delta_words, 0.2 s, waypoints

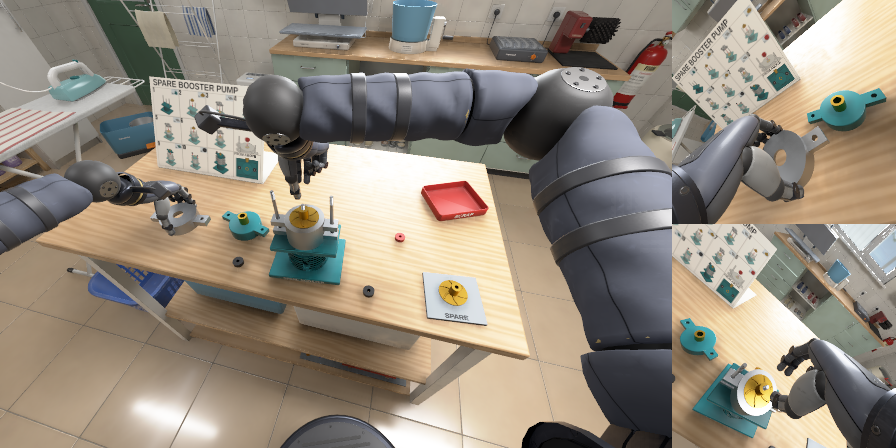R -71 331 405, 0 100 0, 13 0 99, 32, tips 15 24 124, 24 70 125, 6 71 125, -10 40 67, -21 39 60. L -397 486 466, 0 100 -1, -13 0 -99, 82, tips 14 -1 124, 21 -97 126, 4 -98 125, -13 -94 122, -28 -95 107. Base. Head -6 48. Camera 586, 0 74 67, 100 0 0

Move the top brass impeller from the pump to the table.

R right 1 tipaway 0 open 1t500500500i500500500m500500500r500500499l500500499 L left 10 down 35 tipaway 0 close 15t500467498i499512502m501516500r500504500 B500500500 E504499
